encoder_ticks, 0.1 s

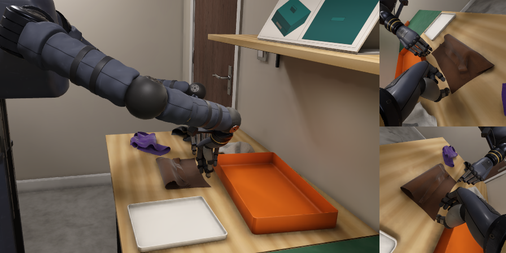R joints 64 30 -88 65 112 -59 -80, 547 -115 47, 0 -1 -100, -18 98 -1, 22, tips 15 29 124, 21 65 125, 4 65 125, -12 65 121, -27 67 109. L joints 46 21 -48 65 79 -77 -73, 555 93 47, 0 1 -100, 13 99 1, 10, tips 15 -29 124, 15 -65 126, 6 -43 75, -10 -40 66, -22 -39 60. Torso joints 774. Base. Camera 265 -1173 520, 20 94 -28, 98 -20 2
2781,2393,1051,2792,3320,1371,1143,22,15,29,124,21,65,125,4,65,125,-12,65,121,-27,67,109,2566,2284,1500,2782,2943,1174,1217,10,15,-29,124,15,-65,126,6,-43,75,-10,-40,66,-22,-39,60,774,0,0,2048

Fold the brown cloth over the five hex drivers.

2767,2383,1055,2771,3316,1377,1124,22,15,29,124,21,65,125,4,65,125,-12,65,121,-27,67,109,2560,2276,1498,2762,2938,1187,1201,10,15,-29,124,15,-66,126,6,-44,75,-11,-40,66,-21,-38,60,774,0,0,2048
